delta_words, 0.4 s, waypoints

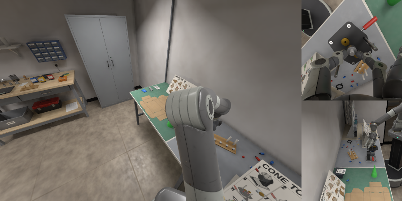R 378 639 429, 1 100 5, 23 -5 97, 21, tips 0 -23 176, 30 125 157, 0 21 178, -30 125 157. Base. Camera 903, 0 62 79, 100 0 0

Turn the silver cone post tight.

R left 1 down 9 away 1 ccw 1 close 7t500502500i500499501m500497499r500499501 B500500500
